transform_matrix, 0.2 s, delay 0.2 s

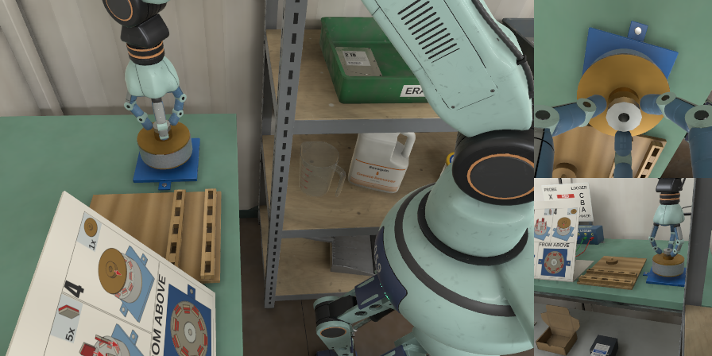R 480 -258 92, 0 0 -100, -96 27 0, 37, tips 0 -27 147, 24 14 146, -21 12 145. Base. Camera 336 367 584, -8 -69 -72, -100 8 4
matrix: -0.272 -0.962 -0.001 0.480 -0.962 0.272 0.002 -0.258 -0.002 0.001 -1.000 0.092; gripper: 0.037; thumb: 0.000 -0.027 0.147; index: 0.024 0.014 0.146; middle: -0.021 0.012 0.145
base: 0.000 0.000 0.000

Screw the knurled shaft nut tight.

matrix: 0.227 -0.974 -0.002 0.480 -0.974 -0.227 0.002 -0.259 -0.002 0.001 -1.000 0.092; gripper: 0.040; thumb: 0.000 -0.028 0.146; index: 0.024 0.013 0.146; middle: -0.025 0.014 0.146
